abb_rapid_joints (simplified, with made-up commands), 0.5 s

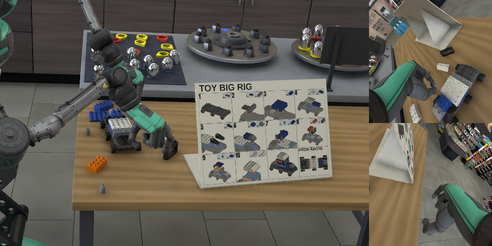R joints 33 44 -37 115 20 -89 61, 502 -222 143, 1 0 -100, 94 -35 1, 39, tips 15 10 115, 15 84 116, 6 43 74, -10 41 66, -21 39 59. L joints 99 49 -120 118 40 -51 78, 465 117 115, 0 1 -100, -97 25 0, 3, tips 15 -34 124, 16 -59 126, 7 -45 63, -10 -42 56, -22 -42 51. Torso joints 305. Base. Camera 350 -1650 969, 15 88 -46, 99 -12 8
T_ROB_R: MoveAbsJ [32.6,44.1,-37.3,114.9,20.2,-89.0,61.5], v10, fine, tool0;
T_ROB_R: g_MoveTo 38.9;
T_ROB_R: Set_thumb [14.9,9.6,115.0];
T_ROB_R: Set_index [14.8,84.0,116.1];
T_ROB_R: Set_middle [6.1,43.1,74.5];
T_ROB_R: Set_ring [-9.7,40.5,65.6];
T_ROB_R: Set_little [-20.9,39.1,59.1];
T_ROB_L: MoveAbsJ [99.0,49.2,-120.0,118.4,39.7,-50.8,78.1], v10, fine, tool0;
T_ROB_L: g_MoveTo 3.4;
T_ROB_L: Set_thumb [15.0,-33.7,124.4];
T_ROB_L: Set_index [16.1,-59.2,126.0];
T_ROB_L: Set_middle [6.6,-45.0,62.9];
T_ROB_L: Set_ring [-10.3,-42.0,55.9];
T_ROB_L: Set_little [-22.0,-42.0,50.7];
Set_torso [304.9];
Set_base [0.0,0.0,0.0];

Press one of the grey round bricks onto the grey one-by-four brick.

T_ROB_R: MoveAbsJ [32.7,44.1,-37.3,115.0,20.2,-89.1,61.5], v10, fine, tool0;
T_ROB_R: g_MoveTo 39.0;
T_ROB_R: Set_index [15.5,83.5,117.0];
T_ROB_R: Set_middle [6.1,43.1,74.6];
T_ROB_R: Set_ring [-9.7,40.6,65.0];
T_ROB_R: Set_little [-21.5,39.2,58.4];
T_ROB_L: MoveAbsJ [94.0,38.7,-118.6,120.6,33.7,-57.3,87.5], v200, fine, tool0;
T_ROB_L: g_MoveTo 0.0;
T_ROB_L: Set_thumb [16.0,-44.8,121.4];
T_ROB_L: Set_index [17.7,-48.1,122.7];
T_ROB_L: Set_middle [6.5,-45.1,62.9];
T_ROB_L: Set_ring [-10.1,-43.5,56.1];
T_ROB_L: Set_little [-21.6,-42.0,50.5];
Set_base [0.1,-0.1,0.0];
